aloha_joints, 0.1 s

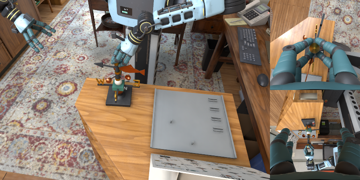R joints 118 77 -114 88 -44 94 1, 428 -333 1068, -14 63 -76, -98 -21 0, 112, tips 19 -66 131, 19 66 131, -19 66 131, -19 -66 131. L joints 126 44 -121 126 106 -39 94, 415 27 1031, 19 -51 -84, -94 -35 0, 2, tips 19 7 131, 19 -11 131, -19 -9 132, -19 10 131. Torso joints 693. Base. Camera 1004 319 1584, -62 -22 -75, -34 94 1
[2.200, 0.766, -2.118, 2.191, 1.855, -0.685, 1.634, 0.02, 0.019, 0.007, 0.131, 0.019, -0.011, 0.131, -0.019, -0.009, 0.132, -0.019, 0.010, 0.131, 2.055, 1.345, -1.987, 1.541, -0.767, 1.637, 0.009, 1.00, 0.019, -0.066, 0.131, 0.019, 0.066, 0.131, -0.019, 0.066, 0.131, -0.019, -0.066, 0.131, 0.693, 0.000, 0.000, 0.000]

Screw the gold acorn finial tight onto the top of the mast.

[2.000, 0.772, -1.954, 2.010, 2.126, -0.874, 0.985, 0.00, 0.018, -0.015, 0.117, 0.019, 0.024, 0.108, -0.019, 0.026, 0.106, -0.019, -0.024, 0.108, 2.054, 1.346, -1.988, 1.542, -0.768, 1.636, 0.008, 1.00, 0.019, -0.066, 0.131, 0.019, 0.066, 0.131, -0.019, 0.066, 0.131, -0.019, -0.066, 0.131, 0.694, 0.000, 0.000, 0.000]
